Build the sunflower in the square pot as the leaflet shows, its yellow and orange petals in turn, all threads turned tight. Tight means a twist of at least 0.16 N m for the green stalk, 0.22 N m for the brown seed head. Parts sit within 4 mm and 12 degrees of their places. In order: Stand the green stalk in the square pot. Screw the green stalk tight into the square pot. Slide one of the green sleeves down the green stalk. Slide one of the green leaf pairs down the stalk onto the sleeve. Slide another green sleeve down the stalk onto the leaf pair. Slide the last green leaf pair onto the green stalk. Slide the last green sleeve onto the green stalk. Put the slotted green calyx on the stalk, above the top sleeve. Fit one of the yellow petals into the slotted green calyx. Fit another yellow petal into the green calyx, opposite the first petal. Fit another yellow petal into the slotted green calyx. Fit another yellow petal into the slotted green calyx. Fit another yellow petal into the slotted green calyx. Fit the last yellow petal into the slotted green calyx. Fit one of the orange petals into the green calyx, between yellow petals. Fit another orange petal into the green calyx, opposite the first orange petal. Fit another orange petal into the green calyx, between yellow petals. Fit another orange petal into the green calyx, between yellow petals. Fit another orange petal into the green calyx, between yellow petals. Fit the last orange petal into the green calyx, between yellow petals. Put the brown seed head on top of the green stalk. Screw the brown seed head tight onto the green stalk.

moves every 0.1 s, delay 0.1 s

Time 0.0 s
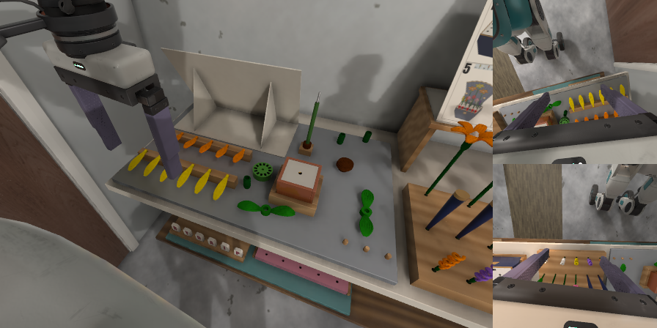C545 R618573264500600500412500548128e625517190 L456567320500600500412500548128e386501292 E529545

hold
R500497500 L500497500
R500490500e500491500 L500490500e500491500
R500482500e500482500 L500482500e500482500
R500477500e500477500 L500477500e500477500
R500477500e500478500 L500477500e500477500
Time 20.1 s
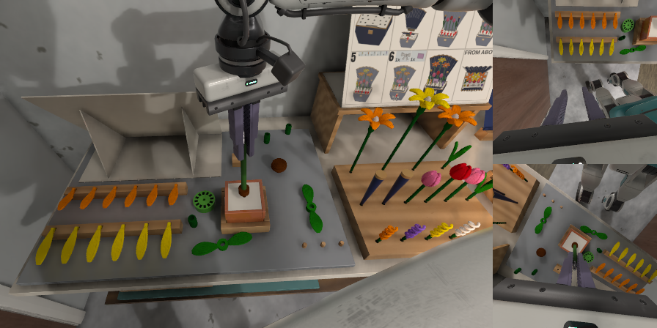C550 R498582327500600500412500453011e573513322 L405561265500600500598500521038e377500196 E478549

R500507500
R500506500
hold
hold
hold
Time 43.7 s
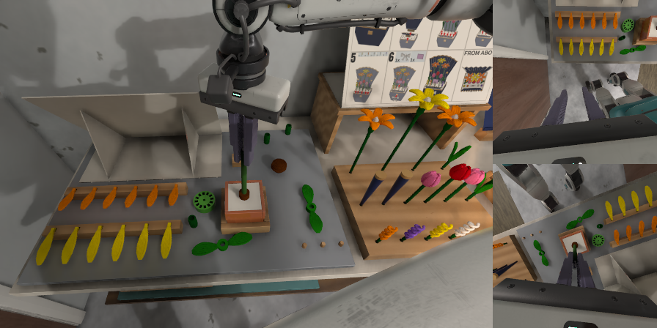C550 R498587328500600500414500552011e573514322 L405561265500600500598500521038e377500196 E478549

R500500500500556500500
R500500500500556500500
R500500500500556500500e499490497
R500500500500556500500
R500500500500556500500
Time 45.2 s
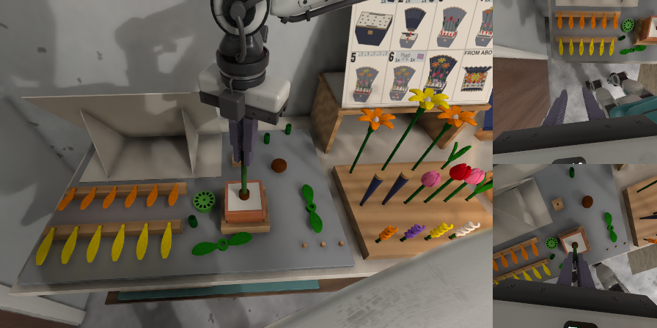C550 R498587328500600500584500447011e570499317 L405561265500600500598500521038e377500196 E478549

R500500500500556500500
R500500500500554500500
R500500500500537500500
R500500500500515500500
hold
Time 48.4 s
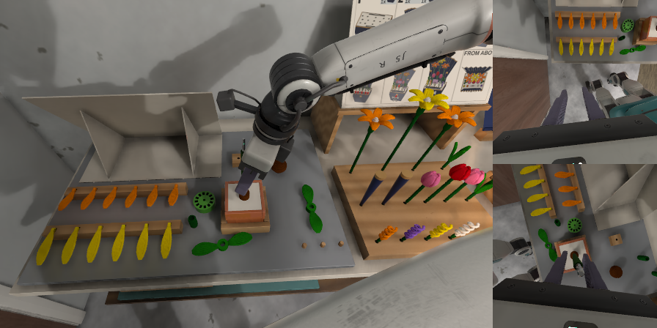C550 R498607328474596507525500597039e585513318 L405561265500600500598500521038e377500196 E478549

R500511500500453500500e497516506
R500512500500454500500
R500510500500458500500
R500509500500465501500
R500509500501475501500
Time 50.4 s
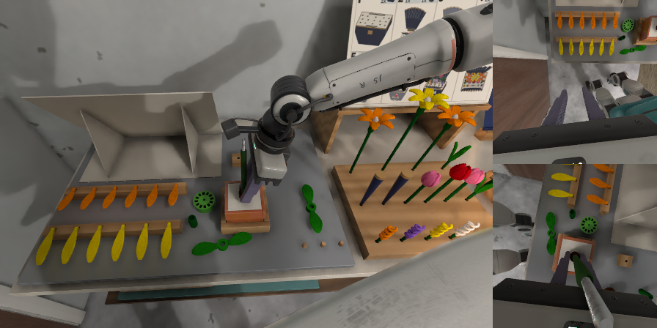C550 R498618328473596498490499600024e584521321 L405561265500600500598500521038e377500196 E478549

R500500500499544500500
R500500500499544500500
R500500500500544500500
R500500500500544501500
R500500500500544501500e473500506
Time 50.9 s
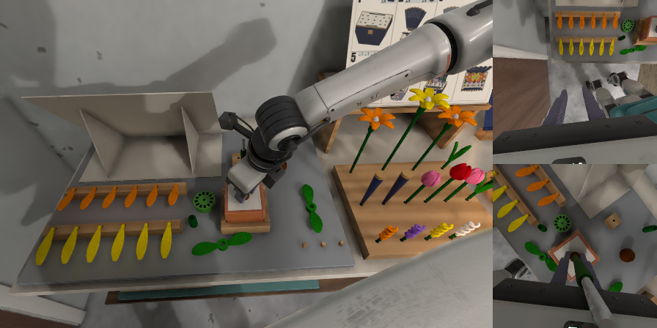C550 R498618328482596521573499569024e578520323 L405561265500600500598500521038e377500196 E478549

R500500500500544500500
R500500500499543501500
R500500500500540501500
R500500500500537500500e479503503
R500500500500536500500
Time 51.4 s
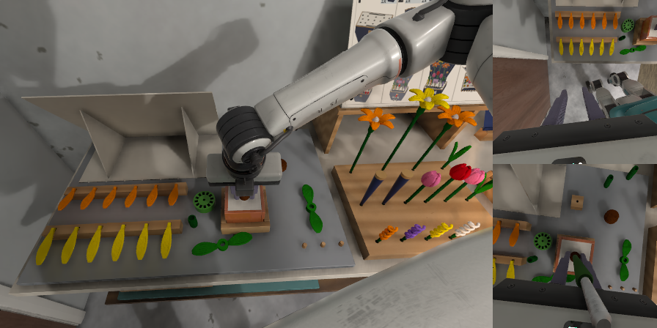C550 R498618328501596528600500496025e564522326 L405561265500600500598500521038e377500196 E478549

R500500500500535501500
R500500500500535501500
R500501500500530501500e488503500
R500501500500516500500
hold
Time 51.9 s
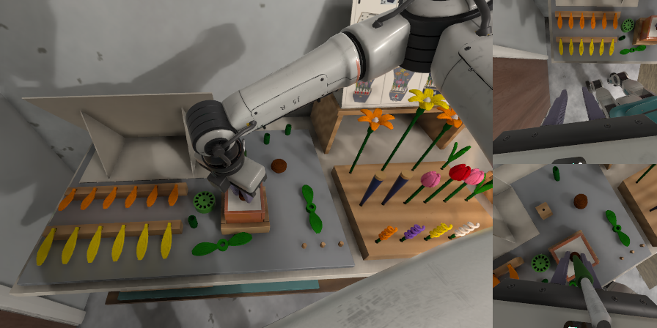C550 R498618328517596521579500438025e555525326 L405561265500600500598500521038e377500196 E478549

hold
R500500500500507500500
R500500500500513500500
R500500500500510500500
hold
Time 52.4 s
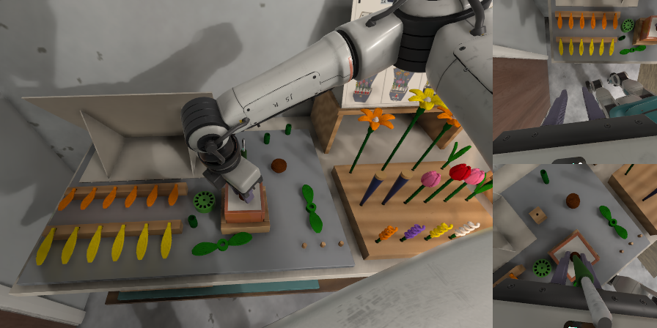C550 R498618328520596519570499429025e553525326 L405561265500600500598500521038e377500196 E478549

hold
R500500500500502501514
hold
hold
hold
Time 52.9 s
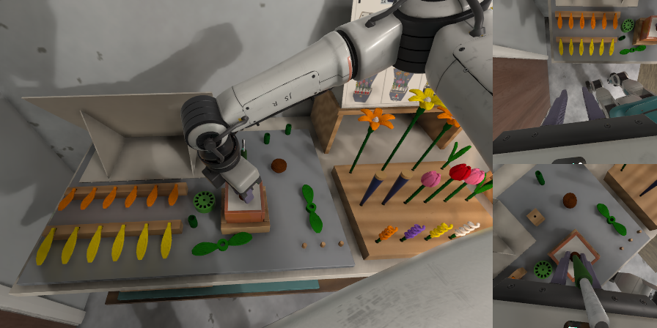C550 R498618328520596518568500426024e553525326 L405561265500600500598500521038e377500196 E478549

hold
hold
hold
R500486500501499499500
R499469500501497499500
R498455498502491498500
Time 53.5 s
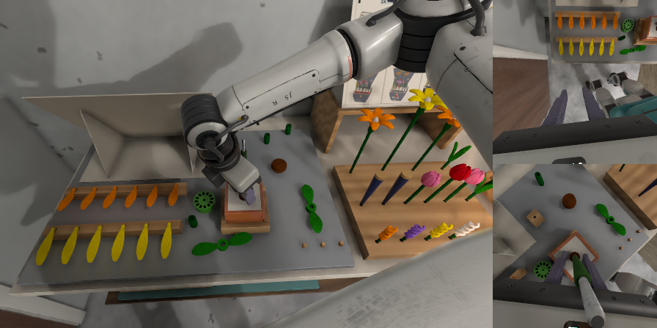C550 R498616328520596519567500426039e554524326 L405561265500600500598500521038e377500196 E478549

R499450497503485497500
R502456503504483496500
R507468512504484496500e512479494
R516482527504486497500e522487495
R525493540503488498500
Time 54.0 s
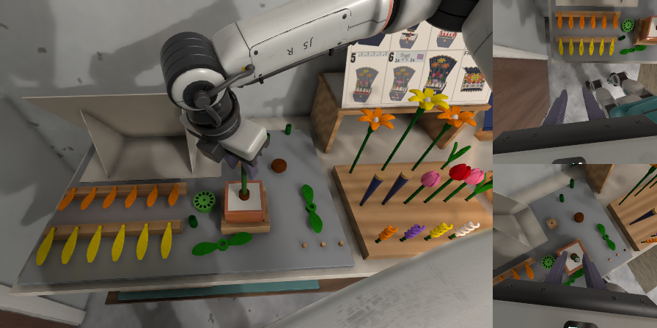C550 R499593329519594530584500445039e558511323 L405561265500600500598500521038e377500196 E478549

R530503549502490498500
R532510554502492499497
R531516556502494499497
R529519557503494499497
R523522557502495499500
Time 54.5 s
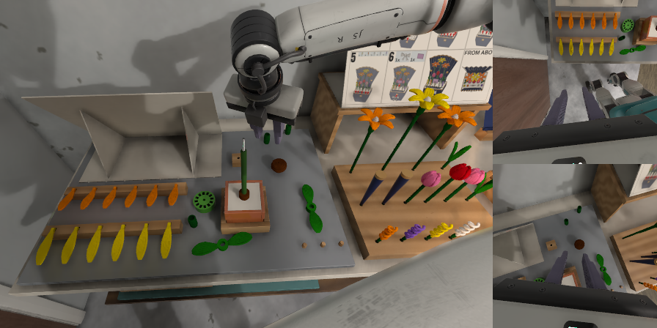C550 R513594353516592536592500460037e576515322 L405561265500600500598500521038e377500196 E478549

R517525556502496500500e502514503
R506528552502497500500
R495531548502498500500
R487537542
R484539535
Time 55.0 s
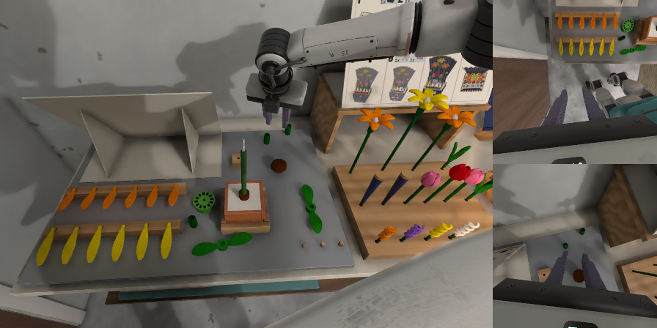C550 R521609385514591539595499468036e574525324 L405561265500600500598500521038e377500196 E478549

R488535522
R494526509
R497514502
R498505500
hold
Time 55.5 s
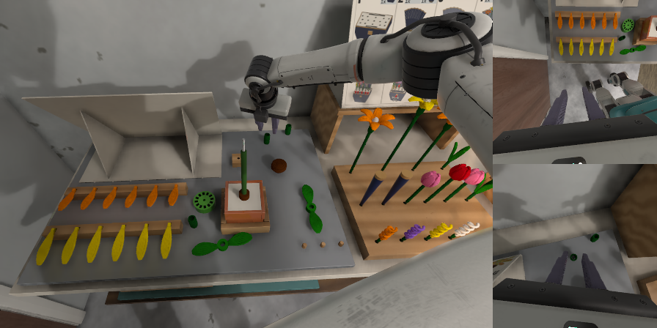C550 R517625395514591540595500468036e563535327 L405561265500600500598500521038e377500196 E478549

hold
R499510500
R499519500
R499522500
R499518500
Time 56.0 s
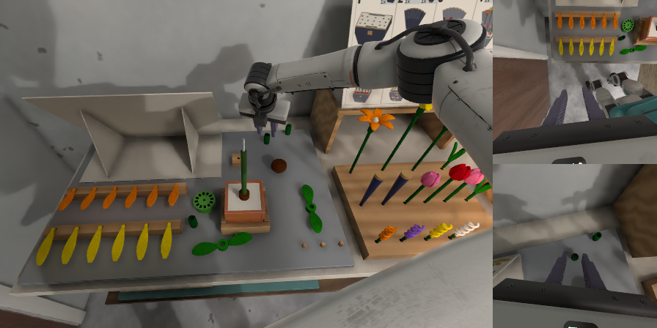C550 R516629395514591540595500468036e562538327 L405561265500600500598500521038e377500196 E478549

R500515500
R500511500500500500465
R499506500
hold
hold
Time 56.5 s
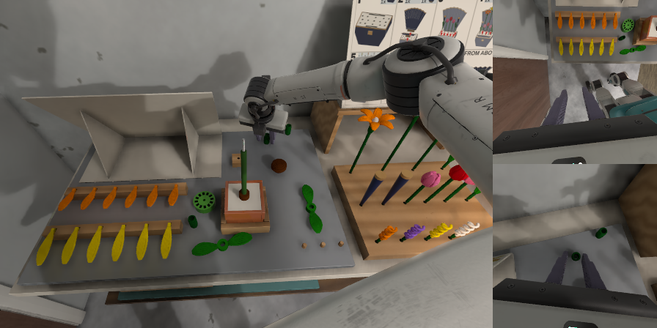C550 R516636395514591540595500468036e560542327 L405561265500600500598500521038e377500196 E478549

hold
hold
hold
hold
R500488497
R499475492
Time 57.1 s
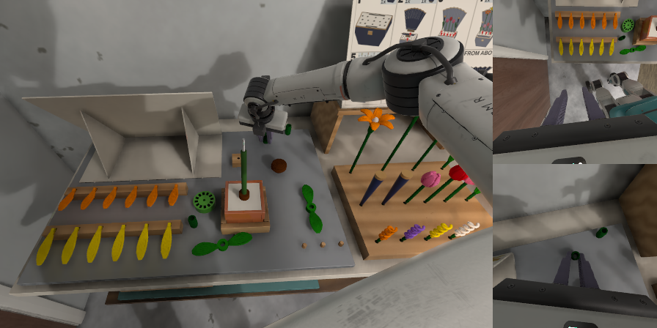C550 R516636395514591540595500468019e560542327 L405561265500600500598500521038e377500196 E478549

R495465480e513473500 Le500501500
R492461468e514469498
R491460459e513470497
R490461455
R489460455
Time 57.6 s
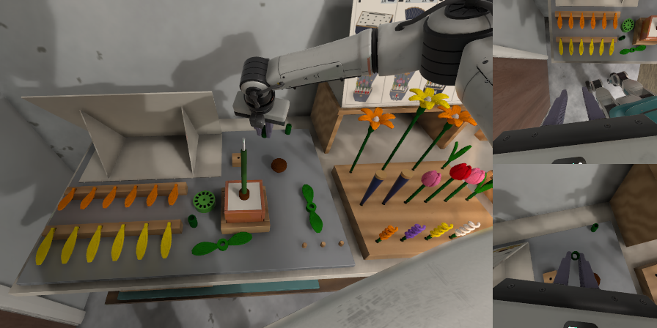C550 R513618382513590541595501468019e567528326 L405561265500600500598500521038e377500196 E478549

R488459456
R487457458
R487456459
R488455460e495473493
R488455460e494473492
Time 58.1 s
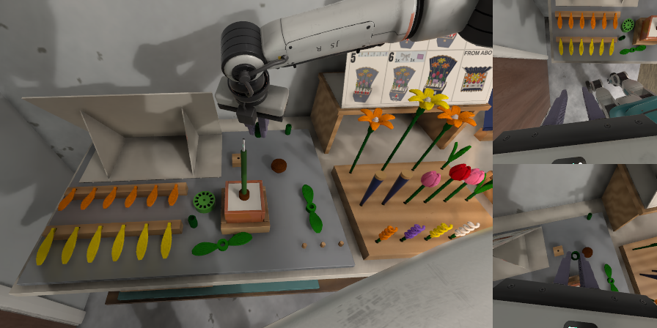C550 R506595359513590541595501468019e570515323 L405561265500600500598500521038e377500196 E478549

R489454460e492473491
R489455460e491473490
R489458461
R489463463
R491474470
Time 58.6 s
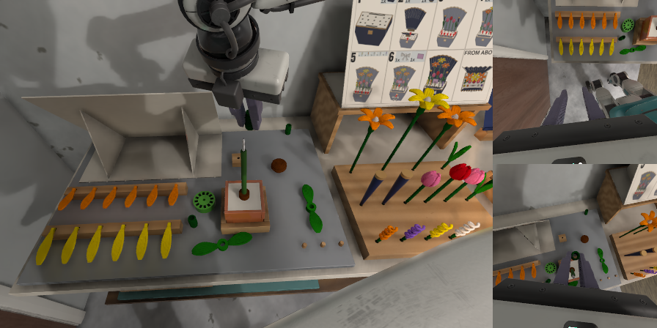C550 R501571337513590541595501468019e566501318 L405561265500600500598500521038e377500196 E478549

R494488478
R496502488
R499510495
R500509499
hold
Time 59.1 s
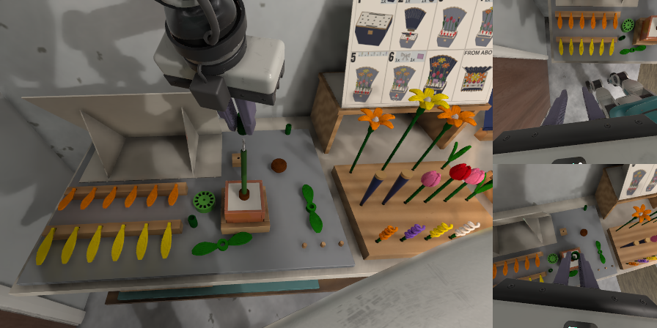C550 R498566327514591540595500468019e561497316 L405561265500600500598500521038e377500196 E478549

hold
hold
hold
R500508500
R500516500
R500521500
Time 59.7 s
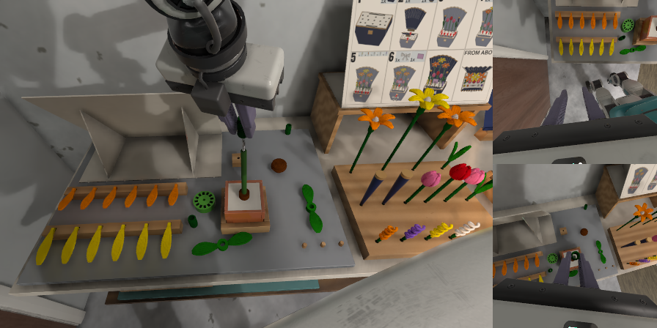C550 R498568327514591540595500468019e561498317 L405561265500600500598500521038e377500196 E478549

R500523500
R500523500
R500524500
R500531500e495512506
R500539500e492515507
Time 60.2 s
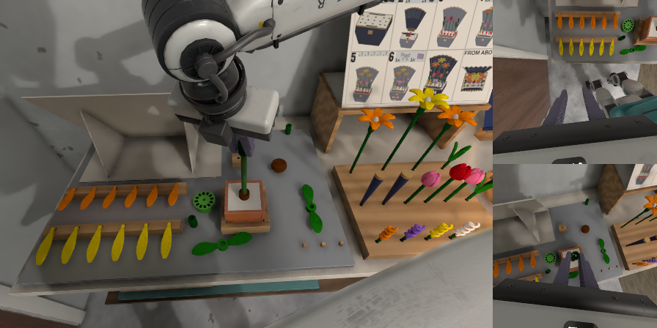C550 R498580327514591540595500468019e559503320 L405561265500600500598500521038e377500196 E478549

R500543500e491519508
R500544500500499501500e491521507
R500542500
R500538499
R499529500
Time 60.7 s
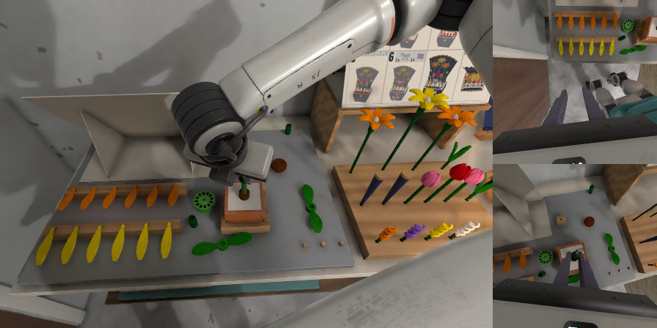C550 R498601328513591540595500468019e555513324 L405561265500600500598500521038e377500196 E478549

R499519500
R500509500
hold
hold
hold
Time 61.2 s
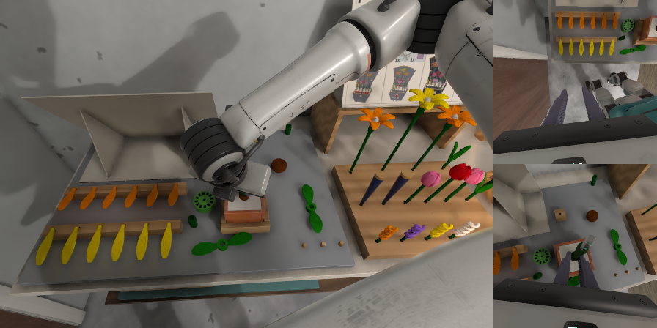C550 R498612327513591540595500468019e552519325 L405561265500600500598500521038e377500196 E478549

R500499500500500500518
hold
hold
hold
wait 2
R500494499
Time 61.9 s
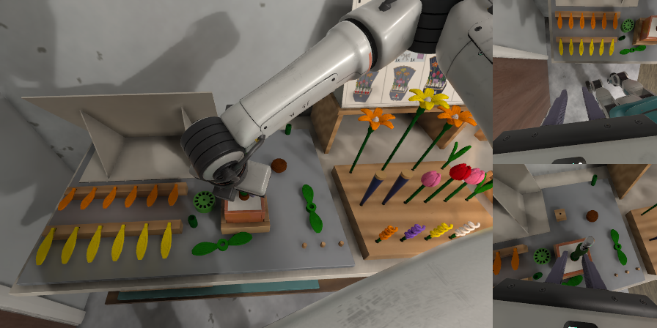C550 R498612327513591540595501468037e552519325 L405561265500600500598500521038e377500196 E478549

R499483498
R497479491
R494483479499499500500
R494489472499497500500
R497496472498496500500e490493497
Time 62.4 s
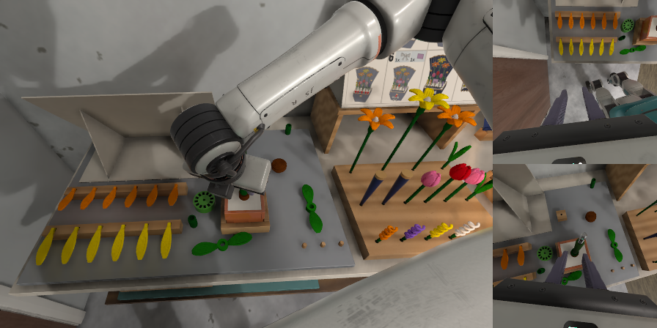C550 R497605324513591540595501469037e552515324 L405561265500600500598500521038e377500196 E478549

R507500480497494500500
R522501492496491501500
R536501504494488501503
R547500514493487501500
R553502520493487501500
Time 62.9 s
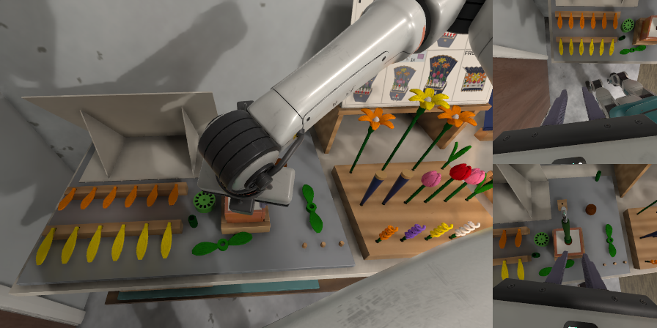C550 R504604315506593536599500483037e563513323 L405561265500600500598500521038e377500196 E478549

R555507522494487500500e586514472
R553515521495489499500e573517467
R547523519497493499500e559528468
R541532516499497499500e543533473
R533540513500499499500e529530480
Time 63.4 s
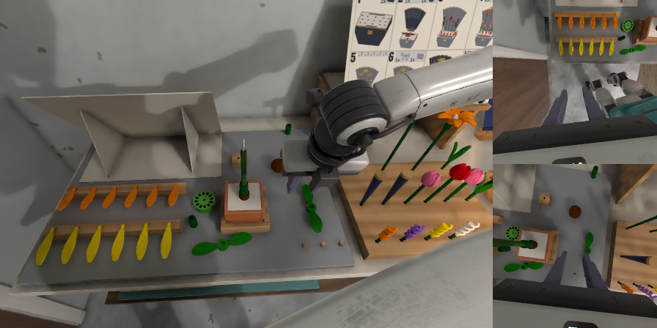C550 R532610326498597526600501504040e605523309 L405561265500600500598500521038e377500196 E478549

R523538509e516524488
R512530504e504515497
R503518501
R500507500
hold
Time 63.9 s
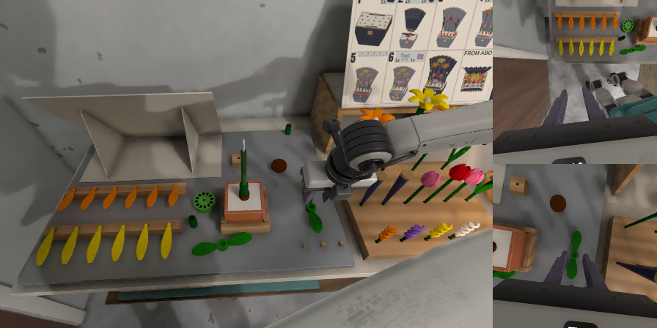C550 R543627330499597526600500505040e613534304 L405561265500600500598500521038e377500196 E478549

hold
R500500500
R500502500
R500510500
R500518500
R500520500e497511502
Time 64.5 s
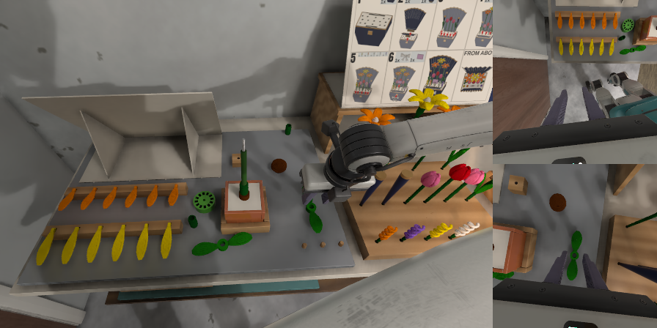C550 R543629330499597526600500505040e612535304 L405561265500600500598500521038e377500196 E478549

R500518500
R500515500
R500511499500500500461
R500506499
hold
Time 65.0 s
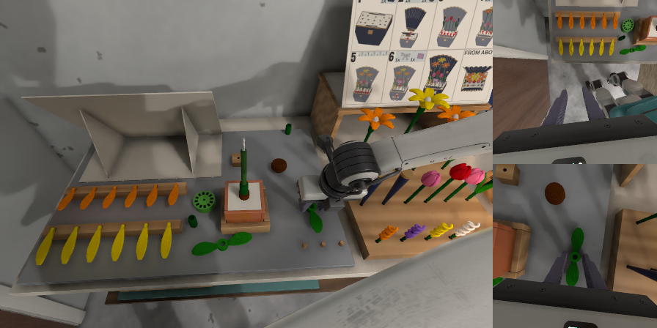C550 R543637330499597526600500505040e610539306 L405561265500600500598500521038e377500196 E478549

hold
hold
hold
hold
hold
R498486500500497500500
